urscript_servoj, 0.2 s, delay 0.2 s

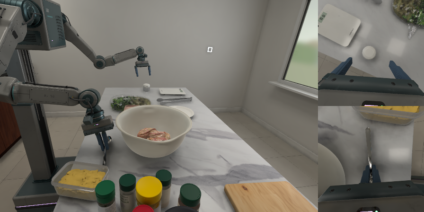R joints -5 51 89 40 -71 91, 472 -621 30, 22 -19 -96, -98 -4 -22, 6. L joints 37 13 72 33 -101 110, 708 283 139, 15 -36 -92, -95 -32 -2, 110. Torso joints 939. Camera 574 -1233 462, 17 91 -38, 98 -17 5
servoj([-0.0920, 0.8942, 1.5535, 0.6960, -1.2417, 1.5815]) # right
rq_move(240) # right
servoj([0.6501, 0.2231, 1.2495, 0.5794, -1.7578, 1.9227]) # left
rq_move(0) # left
set_torso([0.939])

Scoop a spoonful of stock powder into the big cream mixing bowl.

servoj([-0.2158, 1.0777, 1.6823, 0.7458, -1.1344, 1.4633]) # right
rq_move(255) # right
servoj([0.6507, 0.2228, 1.2480, 0.5788, -1.7572, 1.9223]) # left
